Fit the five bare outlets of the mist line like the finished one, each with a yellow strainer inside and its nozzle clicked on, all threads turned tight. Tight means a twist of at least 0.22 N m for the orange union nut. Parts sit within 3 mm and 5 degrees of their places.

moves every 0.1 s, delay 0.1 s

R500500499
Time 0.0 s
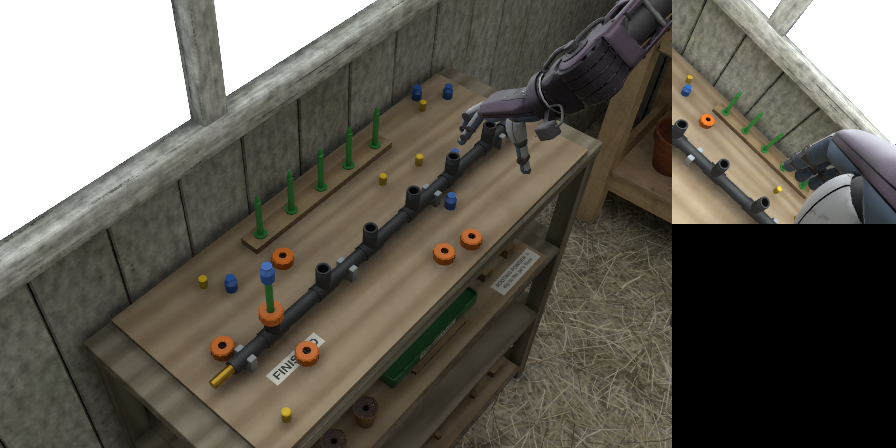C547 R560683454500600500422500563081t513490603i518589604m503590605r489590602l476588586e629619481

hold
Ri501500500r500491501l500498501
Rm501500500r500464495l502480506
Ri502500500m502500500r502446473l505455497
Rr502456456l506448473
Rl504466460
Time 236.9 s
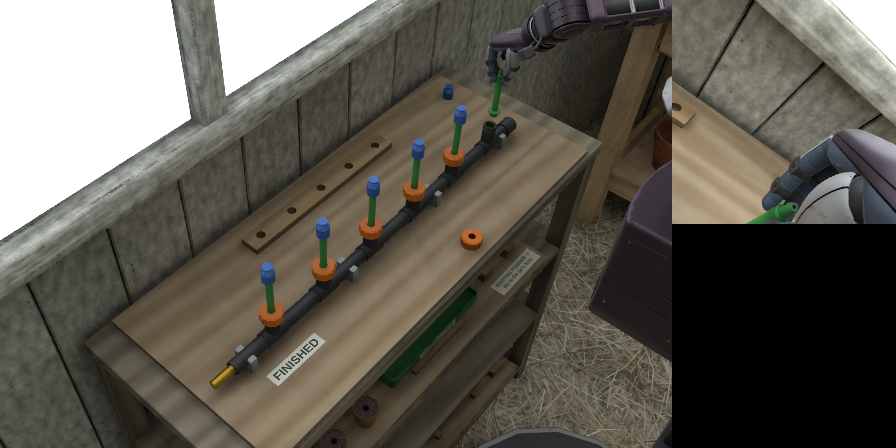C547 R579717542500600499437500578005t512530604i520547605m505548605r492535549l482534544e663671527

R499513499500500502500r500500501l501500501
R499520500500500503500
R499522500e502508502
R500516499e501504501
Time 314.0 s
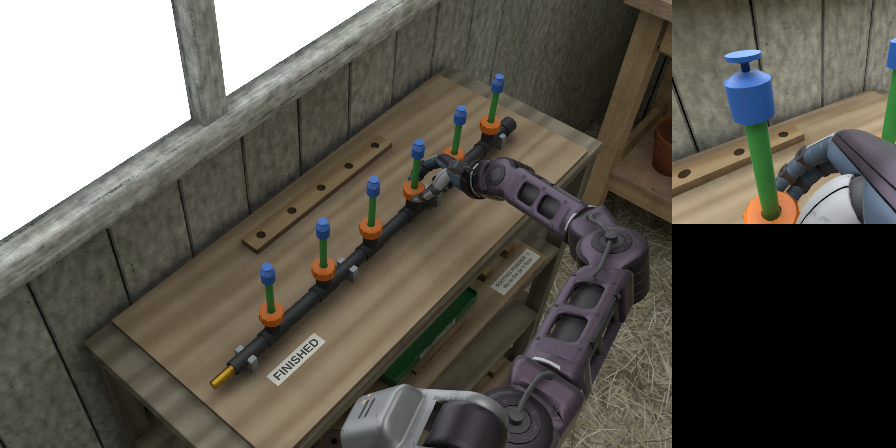C547 R541744497429571500501501600032t513517604i520562605m505562605r492534554l482533549e596696413

R499499497500513500500i498485496m500485495r500500498
R498499497500513500500r500500498l500500498
R498500498500513500500r500500498l500500498
R498500498500514500500
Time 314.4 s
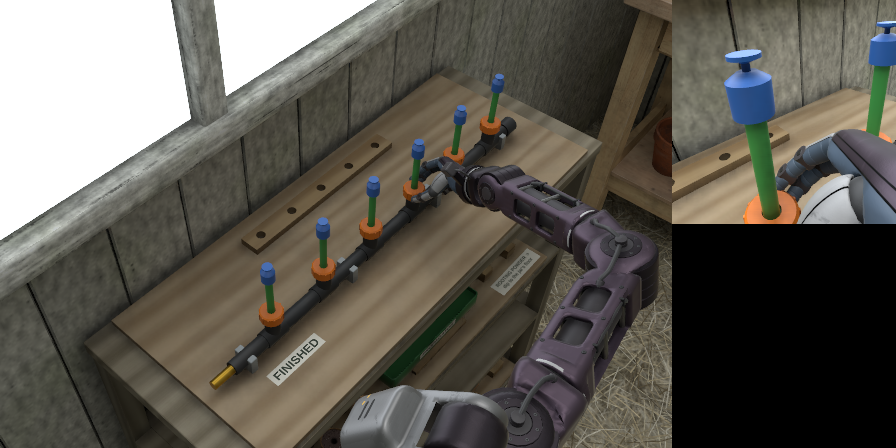C547 R541744497430571512517501598031t510518604i520562605m506562605r492534551l482533546e598696411

R499500498500516500500t507528491i498484496m499483494r500500498l500501498
R499500498501517500500
R499500499501513500500t510526491i498483495r500501498l500501498
hold
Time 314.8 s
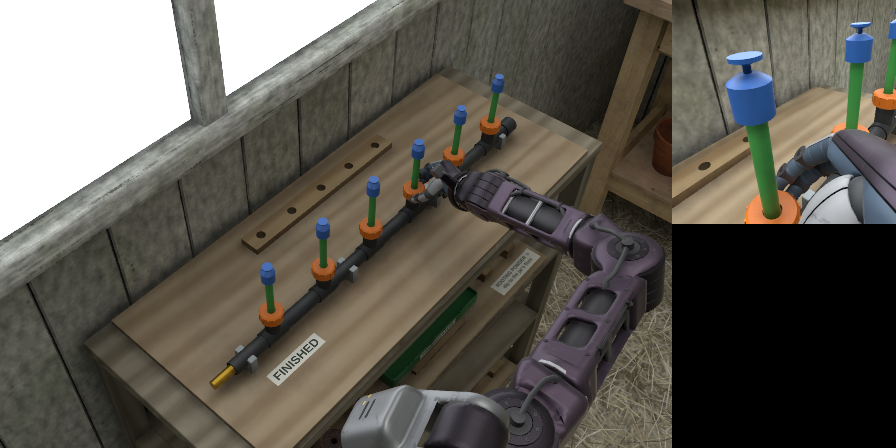C547 R541744496434571525536501593031t508520603i521562606m506563606r492534549l482534544e599696410

hold
Rt512527491m498482493r500501499l500501499
hold
R499500500501504500500
R498500500501510500500t513527491i496482495r500501499
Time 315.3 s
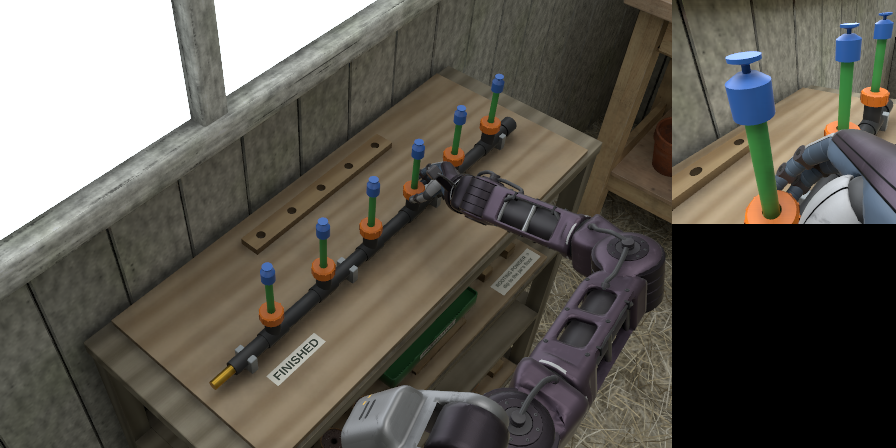C547 R541744496434571527538501592030t508519603i521562606m505562606r492535547l482535543e599696411

R498500500500512500500
hold
hold
Rt514527491m500483493
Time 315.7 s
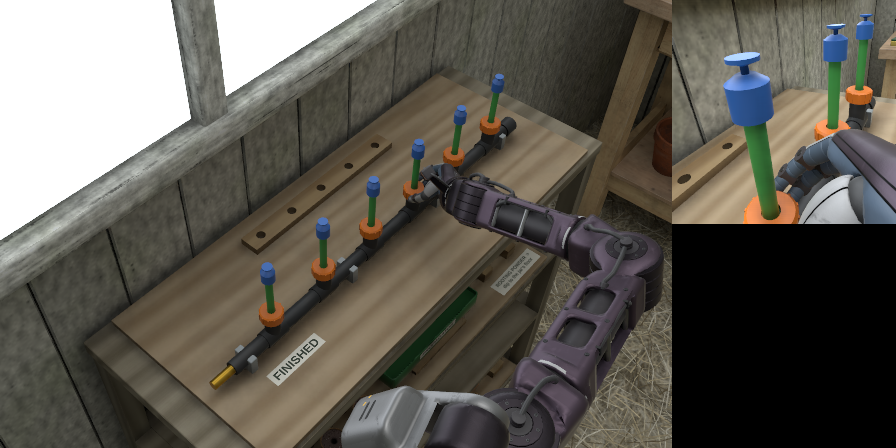C547 R541744496437571533547501588031t509519603i520562606m505562606r492536547l482535543e599696411

hold
Rt512521494i498486496m500487495
Rt504507499i499495499m500495499
Rt500499500i500501500m499501500
Rt500497500i500503500m499503500
Rt501496500i500505500m499505500
Rt503485500i500515499m500515499r500499503l500499503
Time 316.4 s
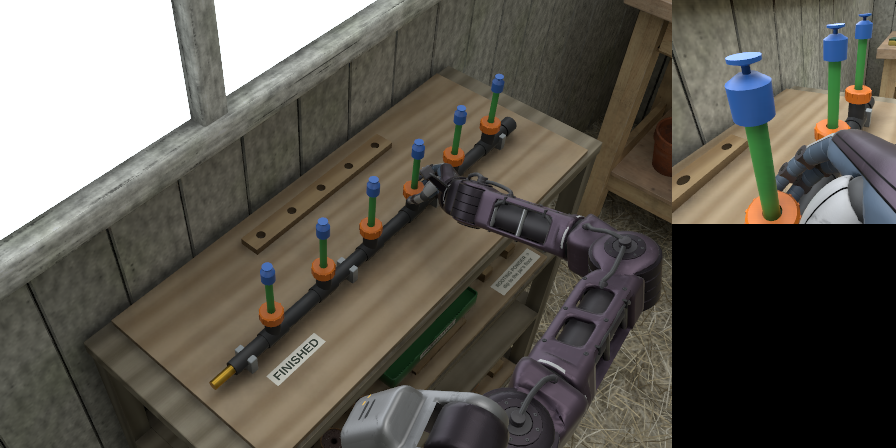C547 R540744497438571533548501588038t508515603i520565606m504565606r492536547l482535543e598696411

Rt505484501i500511500m501512500
Rt504489501i500507500m501507500r500498506l500498505
Rt502497501m501501500l500500503
Rt501502500i500499500r500500503
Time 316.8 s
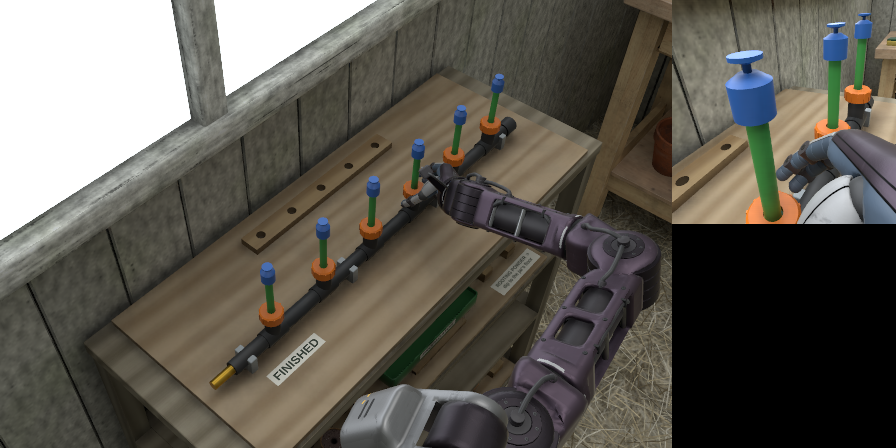C547 R540744497438571534548501587063t512501604i520576606m505576606r492534552l482533547e598696411

Rr500500502l500500501
Rr500500502l501499502
R501498498l501499502
R510494493
R519488488r500500501
R523475483
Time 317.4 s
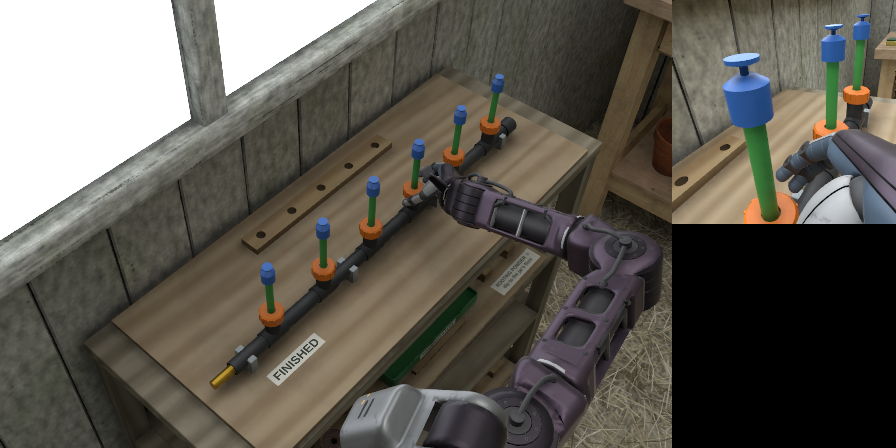C547 R543743495438571534549501587060t513503604i520575605m505576606r492534555l482533550e602696408

R521464481e523504476
R518456480e523504476
R518453479
R518453480
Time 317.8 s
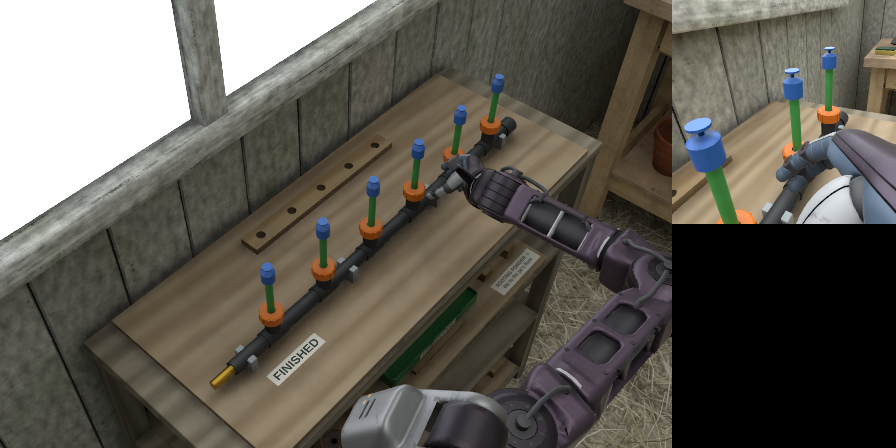C547 R551729488438571534549501587060t513503604i520575605m505576606r492534555l482533550e611697399

R518453481
R516455482
R514457484
R510464488
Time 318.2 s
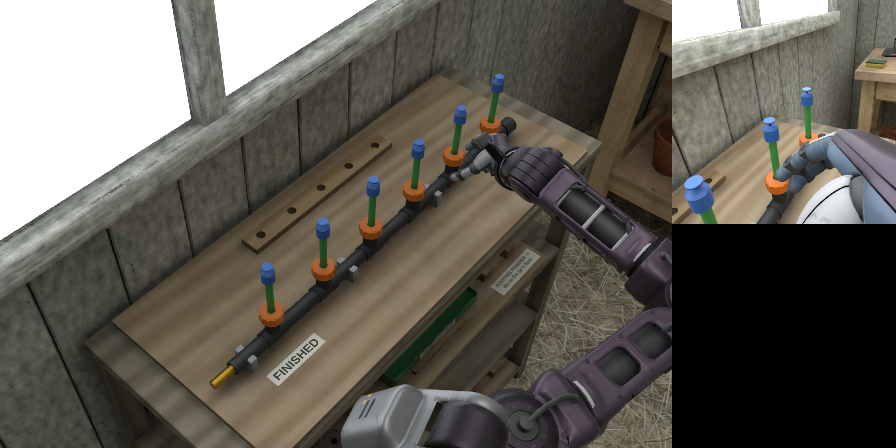C547 R558711481438571534549501587060t513503604i520575605m505576606r492534555l482533550e615697393

R506472492
R502484496
R500493498
hold
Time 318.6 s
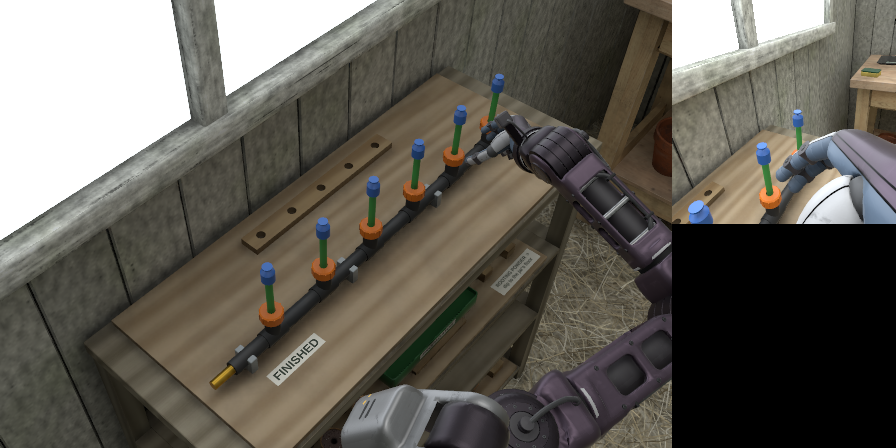C547 R561701478438571534548501587060t513503604i520575605m505576606r492534555l482533550e616696393

hold
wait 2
R498500501
hold
hold
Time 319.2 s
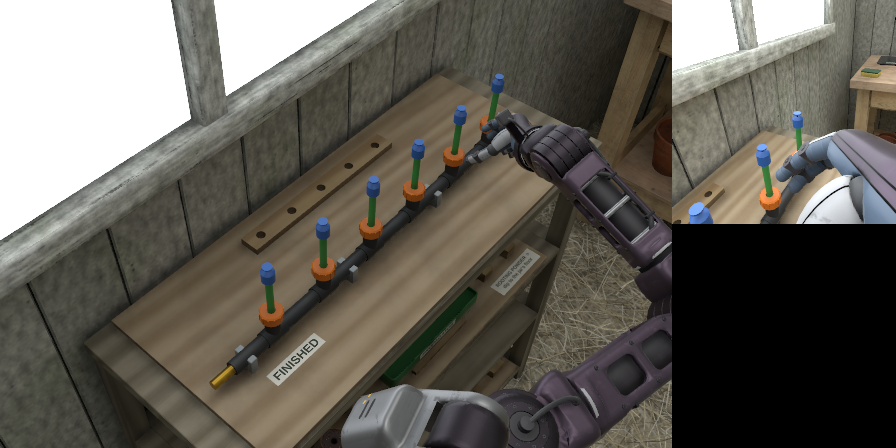C547 R561701479438571534548501587060t513503604i520575605m505576606r492534555l482533550e616696393

hold
hold
hold
hold
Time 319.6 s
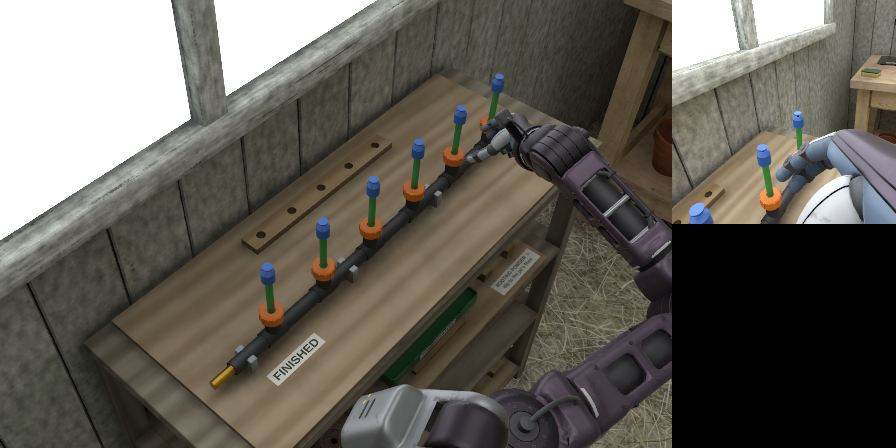C547 R561701479438571534548501587060t513503604i520575605m505576606r492534555l482533550e616696393

hold
hold
hold
hold
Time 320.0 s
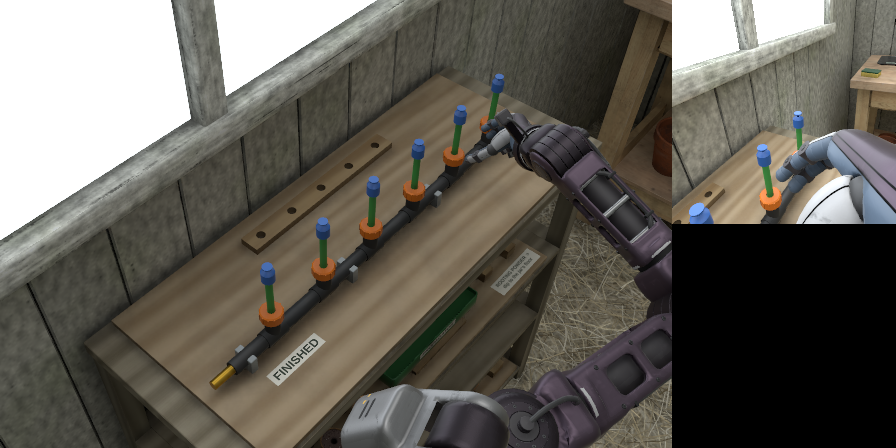C547 R561701479438571534548501587060t513503604i520575605m505576606r492534555l482533550e616696393

done
